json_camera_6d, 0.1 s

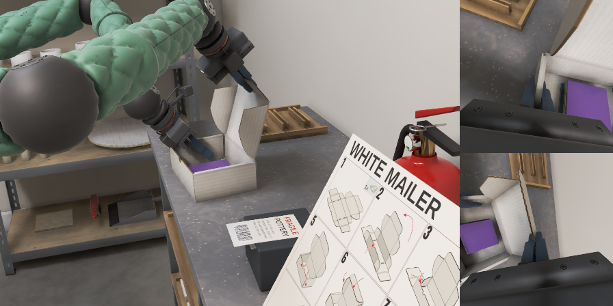R 41 -147 1276, 54 55 64, 71 -71 1, 2. L -56 -2 1431, 69 56 46, 33 32 -89, 9. Base. Camera 1331, -7 -93 -36
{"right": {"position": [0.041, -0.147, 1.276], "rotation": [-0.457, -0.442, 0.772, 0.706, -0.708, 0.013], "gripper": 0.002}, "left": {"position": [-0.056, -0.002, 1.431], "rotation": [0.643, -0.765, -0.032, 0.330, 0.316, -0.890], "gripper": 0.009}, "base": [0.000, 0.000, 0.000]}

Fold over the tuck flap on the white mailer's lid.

{"right": {"position": [0.051, -0.135, 1.283], "rotation": [-0.480, -0.414, 0.773, 0.592, -0.804, -0.063], "gripper": 0.001}, "left": {"position": [-0.054, 0.003, 1.434], "rotation": [0.625, -0.779, -0.044, 0.330, 0.315, -0.890], "gripper": 0.001}, "base": [0.000, 0.000, 0.000]}
